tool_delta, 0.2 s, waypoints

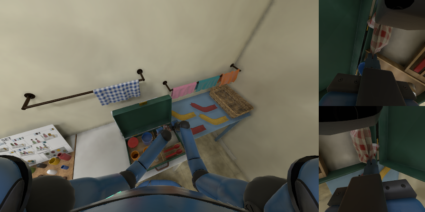R 104 848 442, -30 86 42, -42 -52 75, 2. L -3 841 379, -20 86 47, 42 51 -75, 2. Base. Head 0 50. Camera 982, 0 78 62, 100 0 0

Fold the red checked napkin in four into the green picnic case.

R505458497504497503498 L495537504496501503498 B500501500 E499500
